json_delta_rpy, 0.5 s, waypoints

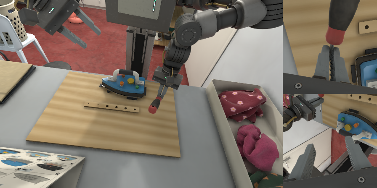R 547 -74 1148, -28 61 -74, 31 -67 -67, 52. L 497 192 903, 20 -6 -98, -27 -96 1, 5. Camera 917 126 1367, -66 -3 -75, -17 98 11

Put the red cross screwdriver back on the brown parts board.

{"right": {"position": {"x": -0.1, "y": 0.2, "z": -0.5}}, "left": {"position": {"x": -2.9, "y": 50.9, "z": -78.2}, "rotation": {"roll": 3.7, "pitch": 11.2, "yaw": 17.8}, "grip": 0.00}}
